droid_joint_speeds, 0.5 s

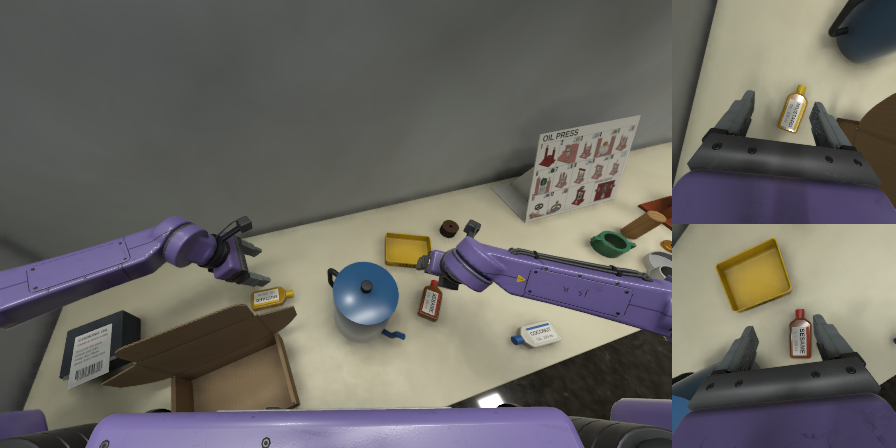R joints 94 77 68 141 25 89 62, 415 -261 142, 42 -11 -90, -29 -96 -2, 78. L joints 96 77 69 130 72 57 -33, 426 190 146, 22 -43 -87, -92 -39 -4, 78. Torso joints 744. Base. Camera 125 -1 703, 61 -1 -79, -1 -100 0

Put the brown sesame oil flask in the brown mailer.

[-0.31, 0.01, 0.04, -0.01, -0.16, 0.01, 0.21, 0.17, -0.13, -0.14, -0.07, -0.07, -0.09, 0.07, -0.19, 0.17, -0.001, 0.000, 0.000, 0.000]
